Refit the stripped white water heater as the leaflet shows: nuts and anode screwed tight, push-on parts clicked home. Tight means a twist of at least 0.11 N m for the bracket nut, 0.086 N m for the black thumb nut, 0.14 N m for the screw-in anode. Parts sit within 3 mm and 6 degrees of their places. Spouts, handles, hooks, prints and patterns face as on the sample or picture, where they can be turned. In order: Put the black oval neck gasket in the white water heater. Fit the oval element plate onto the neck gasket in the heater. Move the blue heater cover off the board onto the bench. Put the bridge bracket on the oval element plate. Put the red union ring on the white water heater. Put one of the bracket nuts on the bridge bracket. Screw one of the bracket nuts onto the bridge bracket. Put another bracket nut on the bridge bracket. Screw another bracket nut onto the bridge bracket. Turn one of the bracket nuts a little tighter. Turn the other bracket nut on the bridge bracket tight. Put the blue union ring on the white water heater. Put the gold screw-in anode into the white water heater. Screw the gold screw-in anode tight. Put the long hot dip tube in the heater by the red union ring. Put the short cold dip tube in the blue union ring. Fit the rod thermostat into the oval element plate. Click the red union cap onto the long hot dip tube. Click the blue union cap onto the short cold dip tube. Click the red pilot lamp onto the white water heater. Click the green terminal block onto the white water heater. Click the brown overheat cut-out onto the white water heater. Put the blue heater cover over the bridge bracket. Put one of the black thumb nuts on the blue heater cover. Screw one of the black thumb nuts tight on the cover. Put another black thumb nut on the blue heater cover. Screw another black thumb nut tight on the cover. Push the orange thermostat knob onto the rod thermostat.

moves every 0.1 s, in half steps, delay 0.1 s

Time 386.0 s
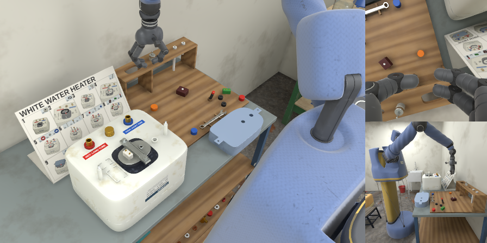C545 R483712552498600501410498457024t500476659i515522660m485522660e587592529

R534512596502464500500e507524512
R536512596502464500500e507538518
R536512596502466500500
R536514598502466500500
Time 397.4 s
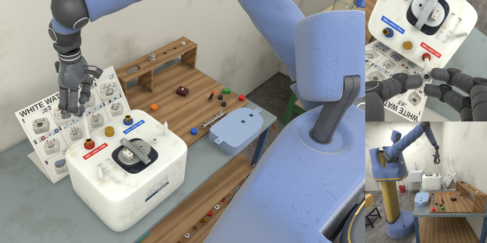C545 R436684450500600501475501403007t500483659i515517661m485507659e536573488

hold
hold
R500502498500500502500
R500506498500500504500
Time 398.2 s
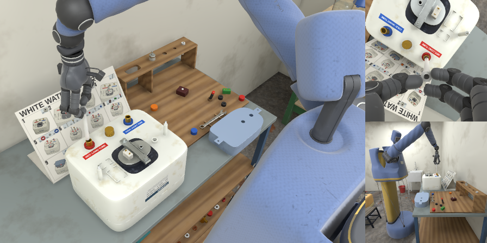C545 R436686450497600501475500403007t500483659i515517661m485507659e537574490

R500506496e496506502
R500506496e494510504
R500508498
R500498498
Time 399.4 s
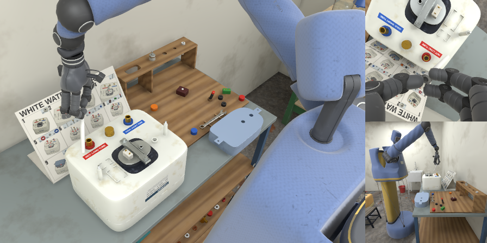C545 R436686450497600501475500403003t500484659i515513659m485506659e537574490

R500480496
hold
hold
R500498498
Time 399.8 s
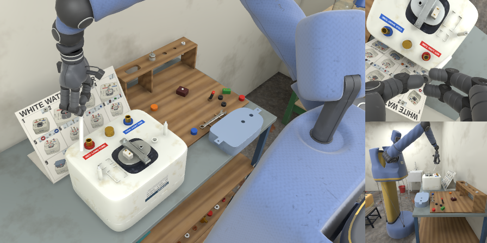C545 R436684450497600501475500403002t500485660i515513659m485506659e537573489

hold
hold
R502500496
R502504498500500502500
R500506500500500504500t500505496i500495499m500499499
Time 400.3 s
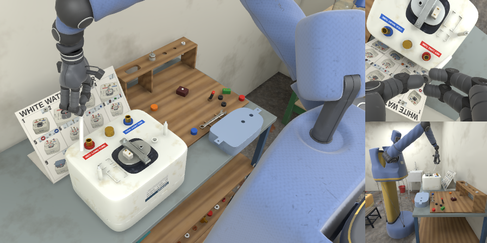C545 R436684450497600501475500403002t500485660i515513659m485506659e537573490

R500508500
R500508496
R500508494
R498506494
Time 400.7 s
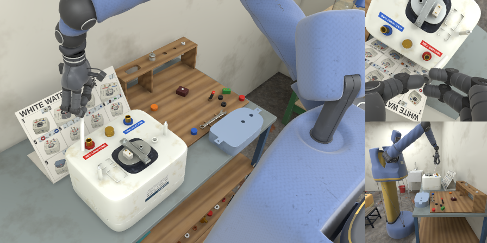C545 R436686450496600501475500403002t500485659i515513660m485505658e538574491

R500504496
hold
Rm500500501
hold
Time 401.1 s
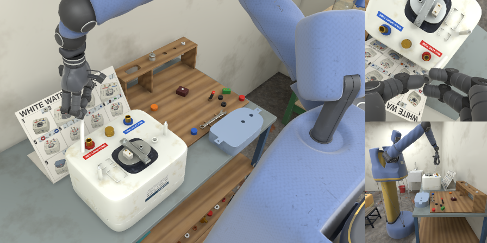C545 R436687450496600501475500403002t500485659i515513660m485505658e537575492

R500492496
R500484496
R500478496
R500476496
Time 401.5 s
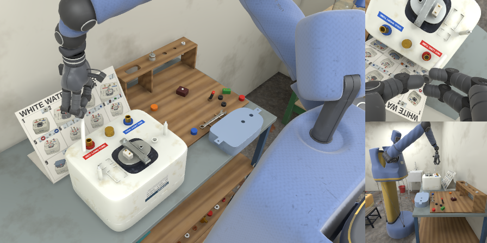C545 R436686450496600501475500403002t500485659i515513660m485505659e538574491

R500480496
R500488498
hold
hold
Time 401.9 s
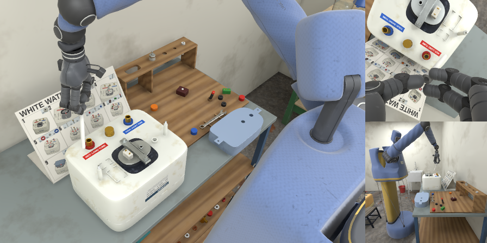C545 R436682450496600501475500403002t500485659i515513660m485505659e539572491

hold
hold
R500498496508500499500
R502498494516500501500e484478465
R501498492520500501500
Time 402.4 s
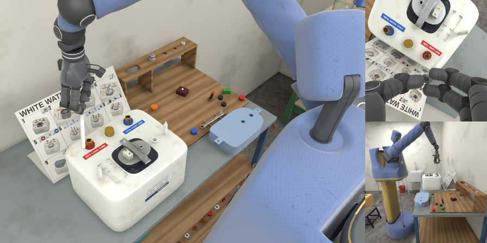C545 R436682450496600503475502403002t500485659i515513660m485505659e538572489

R504500494520500501500
R502500496520500501500e482468443
R502500496522500501500t500506495i500495498m500501501e483456427
R504498494522500501500
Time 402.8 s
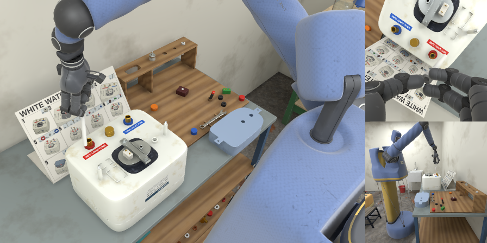C545 R436683450495598517475515404002t500485659i515513660m485505659e535565479

R504500494520500499500
R502502496520500499500t500504498m500498499e477486449
R500500496520500501500
R504500494520500501500
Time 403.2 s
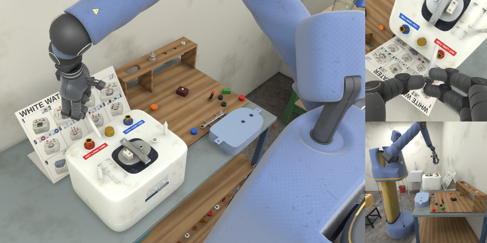C545 R437683450495594534475531408001t500486658i515513660m485506659e530558464

R504500496518500501500
R502498496512500499500i500497500m500499500
Rt500502500i500498500
Rm500499500
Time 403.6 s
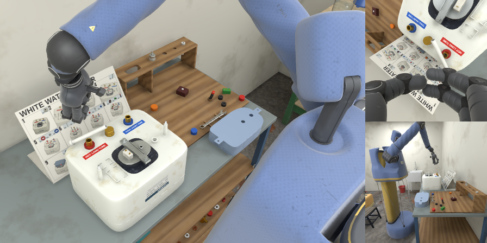C545 R437683450495590543475541412000t500489657i515509659m485504658e528557458

Ri500499500
Rt500502500i500499500
Rt500502499
Ri500499499
